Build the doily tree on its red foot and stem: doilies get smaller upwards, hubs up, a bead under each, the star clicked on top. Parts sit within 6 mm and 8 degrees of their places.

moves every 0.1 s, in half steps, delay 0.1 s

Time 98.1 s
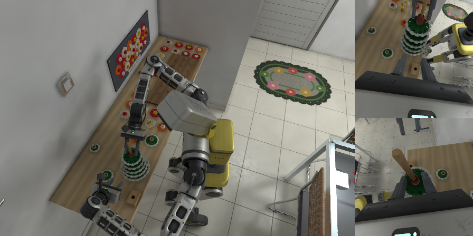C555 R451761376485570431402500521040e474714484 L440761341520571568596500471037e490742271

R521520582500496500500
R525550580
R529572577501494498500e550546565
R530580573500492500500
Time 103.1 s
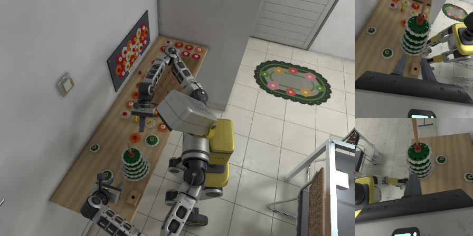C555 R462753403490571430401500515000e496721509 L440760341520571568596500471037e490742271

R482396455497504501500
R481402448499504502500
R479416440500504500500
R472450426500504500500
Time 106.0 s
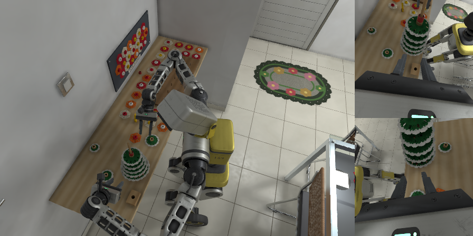C555 R465781414491570430401499512040e503732515 L440760341520571568596500471037e490742271

R521600553500496500500e546540519
R520592550500496500500e540532513
R516572539
R509550527502498501500
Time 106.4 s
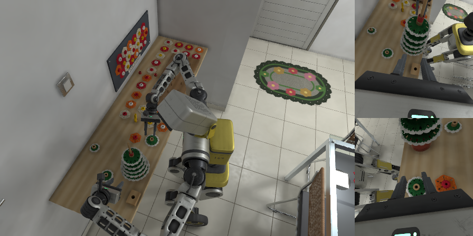C555 R469801425494570429400500509040e513740519 L440760341520571568596500471037e490742271

R504526513502498501500
R502512505
R501504503
hold
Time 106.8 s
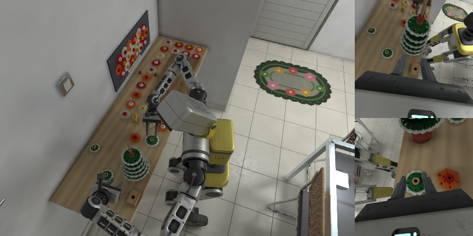C555 R470806428494571429400500508040e515742520 L440760341520571568596500471037e490742271

hold
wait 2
R500516496500500500497
R500530491500500500496
R500538491
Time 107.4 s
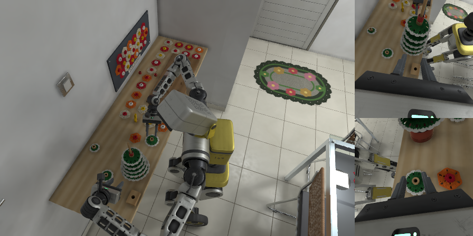C555 R470808427495571429400500508036e515743519 L440760341520571568596500471037e490742271

R501538494500500500497
R502530496
R501520498500500500497
R500512500
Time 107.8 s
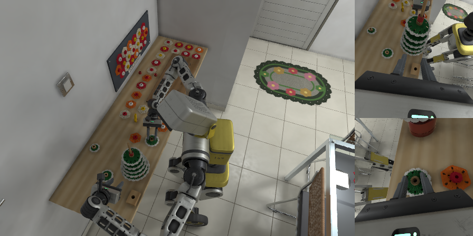C555 R470815426494571429400500508030e511745518 L440760341520571568596500471037e490742271

R500506500500500500497
hold
R500502500500500500497
hold
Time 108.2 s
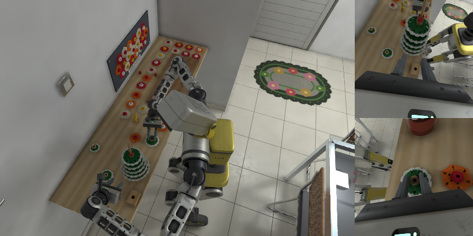C555 R470816426494570429400500508024e510746518 L440760341520571568596500471037e490742271

R500502500500500500497
hold
hold
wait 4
R500494500
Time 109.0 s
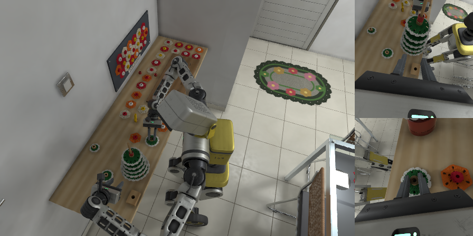C555 R470816426494570429400499508022e511746518 L440760341520571568596500471037e490742271

R501480498
R498446495
R495418488
R490402475500502500500e494466499
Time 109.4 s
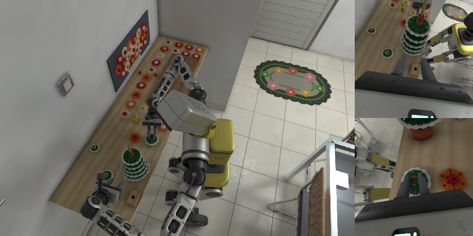C555 R470809425494570429400499508021e512744518 L440760341520571568596500471037e490742271

R486398462501504498500
R484396456500504500500
R485396454500504500500
R485394454500504500500
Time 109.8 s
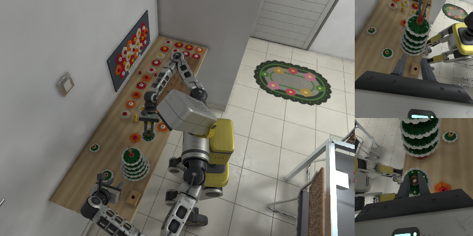C555 R467787417493571430401500510021e509737517 L440760341520571568596500471037e490742271

R483396453500504500500e459444475
R482396455498504499500
R482396455498504499500
R484396456
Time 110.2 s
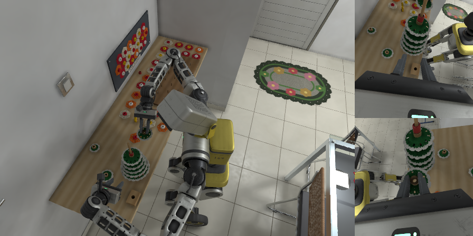C555 R463764408491571430401500513021e500726512 L440761341520571568596500471037e490742271

R483396453499504502500
R483394453499504502500e474438458
R483396453498504499500
R480402450498504499500
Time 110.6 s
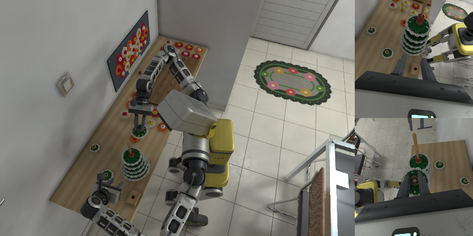C555 R460742398489571430401500516021e493714504 L440761341520571568596500471037e490742271

R478416442500504500500
R472450426499504502500
R470486418499504502500
R472510430500504500500e470476440
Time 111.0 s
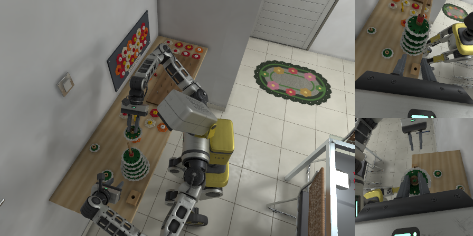C555 R455727384487571431402500519021e486703491 L440760341520571568596500471037e490742271

R480518450
R488514474
R496508491
R498502499
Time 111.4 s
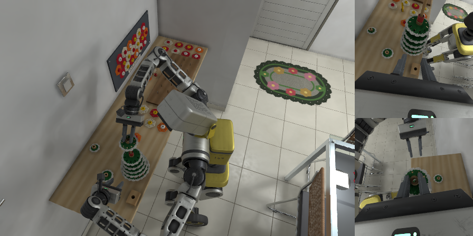C555 R451730375486571431402500520021e481700481 L440760341520571568596500471037e490742271

hold
hold
R500506500 L496482509
R500512500 L492462521500498500500
R499516502 L484434537500494500500
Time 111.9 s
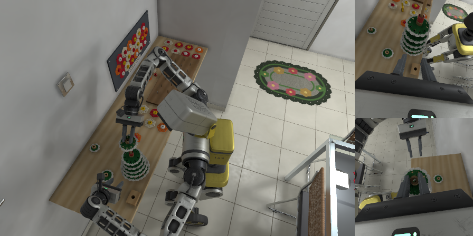C555 R451731375486571431402500520021e481700481 L440759341520571568596500471037e489742271

R499520502 L478414549500492500500
R500532500 L477402555500494500500
R500550500 L477400555500494500500e449456544
R498578499 L478402554500492500500e451446549
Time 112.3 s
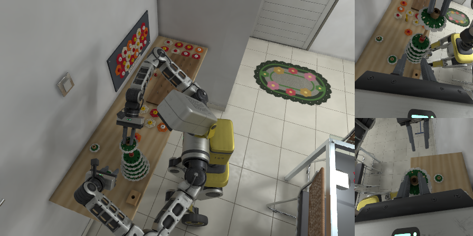C555 R451735375486571431402500520021e480702482 L435742351517571568597500475037e479737278

R499594502 L478402554500492500500e455444554
R500580500 L476402553500492500500
R500552500 L477408551502494501500
R500528500 L484428541502494501500
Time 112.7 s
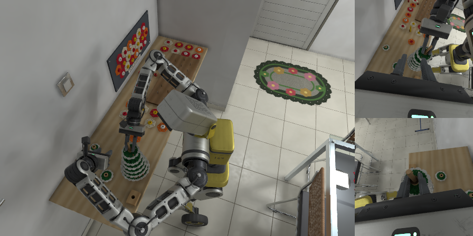C555 R451752375486571431402500520021e477706482 L430721362514571569598500481037e469725290

R500512500500500500516 L488452528
R500502500 L493474514
L497488505
R501498507
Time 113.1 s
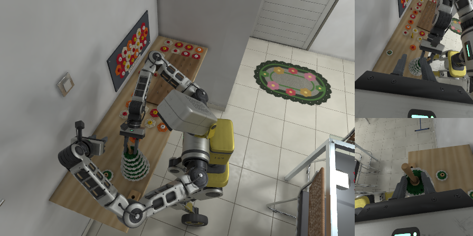C555 R451756375486571431402500520037e477707482 L428710369512571570599500483037e465718298

R504496520
R510490552500502500500
R512484584500504500500e551514577
R505480606499508502500e567522589
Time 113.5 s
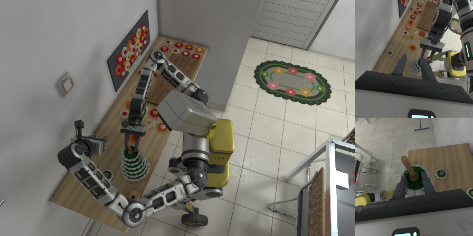C555 R452755380485571431402500521037e479708487 L428709369512571570599500483037e465718298

R497480613500512500500e575526587
R493478613501516498500
R488478613501516498500
R489478611500516500500
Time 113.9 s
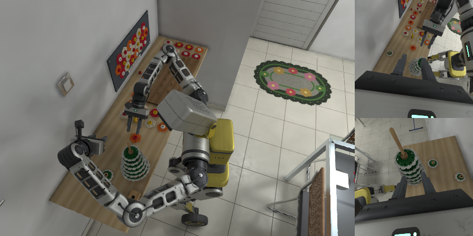C555 R452751403479570432404500529037e495714505 L428709369512571570599500483037e465717298

R489478606500516500500
R492484583500512500500
R494488557501508498500 L500500500
R496494531503506499500
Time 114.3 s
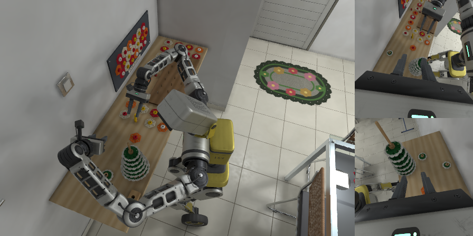C555 R450746425472570434408500539037e510722516 L428709369512571570599500483037e465718298

hold
R499500502
hold
hold
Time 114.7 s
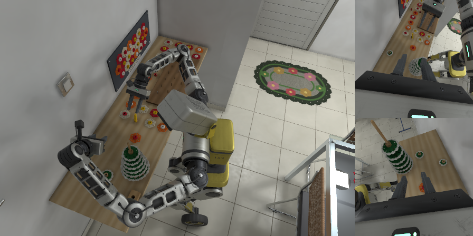C555 R449746429471571436409500541037e512723517 L428709369512571570599500483037e465717298

hold
B498500504
B493500517
B487500534
B481499550
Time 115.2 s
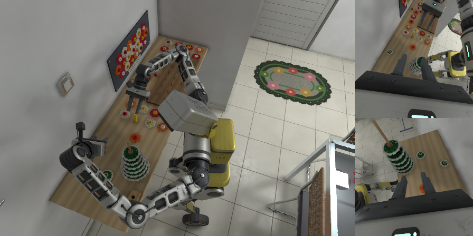C555 R450746426473571435408500538037e511723516 L430709365510571570599500487037e468717297

L502500496500498500500 B476499561
R501500498 B473498566
B474498566
B476498560
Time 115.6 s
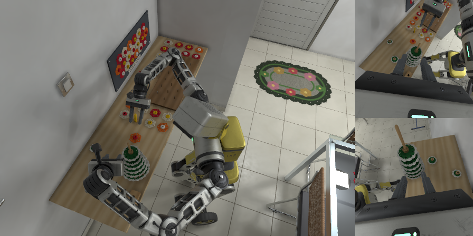C555 R456746408485571431402500521037e500723509 L447709345496571571600500505037e495718285

R497500501 B481499549
B487500534
R499500502 B494500516
B493500504
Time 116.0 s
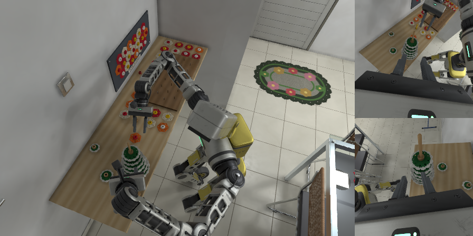C555 R462746396494571430400500508037e491723501 L462709333487571570598500519037e520718280

R498500504 L496500503 B483500499
B468500499
B455500499
B445500500
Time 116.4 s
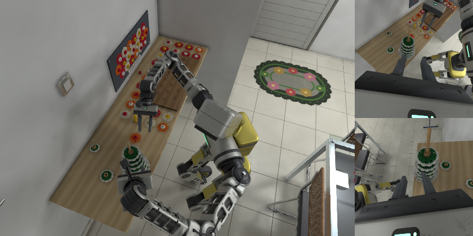C555 R470746399494571430400500508037e497723503 L470709336487571570598500518037e527717282

B440500500
B439500500
B442500500
B449500500
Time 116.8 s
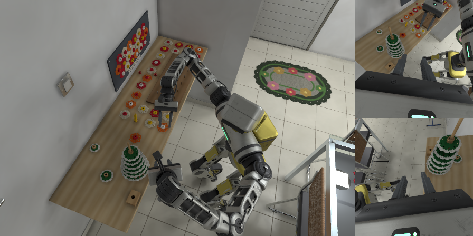C555 R495745406494571430400500508037e521723509 L494709343487571570598500518037e551717288

B461500500
B474500500
hold
B499500497
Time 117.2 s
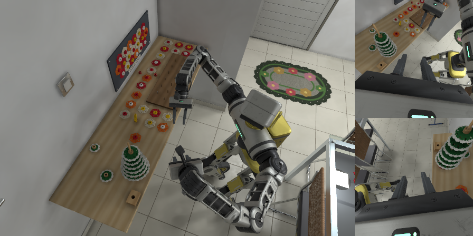C555 R510745410494571430400500508037e538723514 L510709347487571569598500518037e568717293

B504500491
B505500482
B506500474
R499502502 L499500502500502500500 B507500467
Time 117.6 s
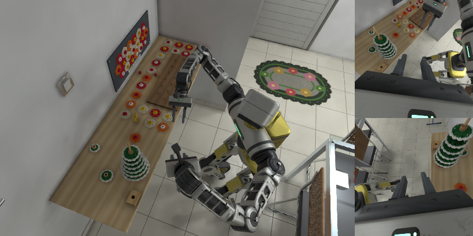C555 R508745413491571430401500512037e541723516 L506709350489571570599500515037e564717294

L499500502 B509500460
R499500502 B511499453
L499500502 B512499447
B513499441
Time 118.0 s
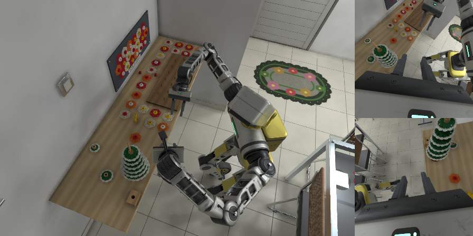C555 R506746425483571432403500524037e550723522 L495709363499571571600500501037e548717299

R502500501 B515499435
L499500502 B516499430
B517499426
B518499423
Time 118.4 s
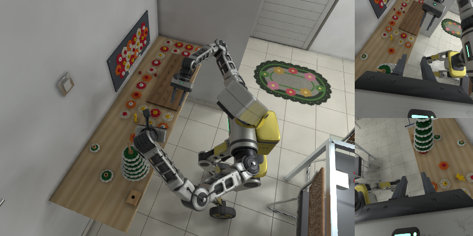C555 R505746444470571436410500543037e567723530 L482709385513571570598500482037e522717312

B519499420
B519499418
B520498416
B520498415
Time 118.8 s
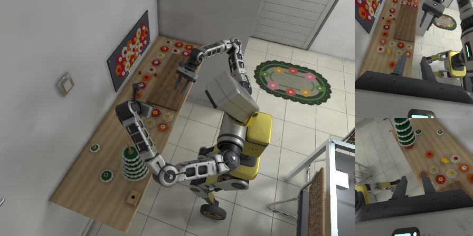C555 R509746467455571445423500563037e590723535 L473709415529571564591500459037e495717334

B520498415
B519499416
B519499417
B519499419
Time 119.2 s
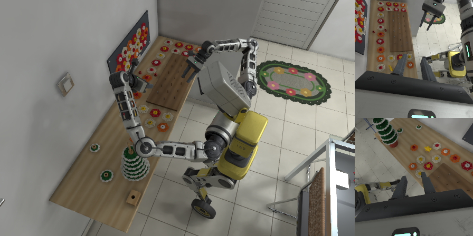C555 R520746489443571458441500581037e615723535 L471709448545571555578500437037e472717364

B518498422
B517498426
B517499430
B516500434
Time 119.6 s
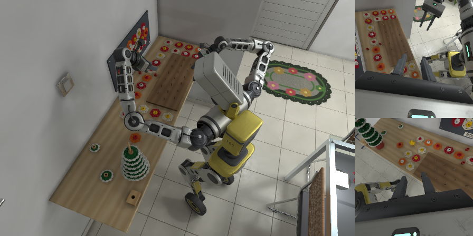C555 R534746506435571472461500592037e637723529 L477709477556571543561500421037e458717396

B514500439
B512499446
B511499452
B510499458
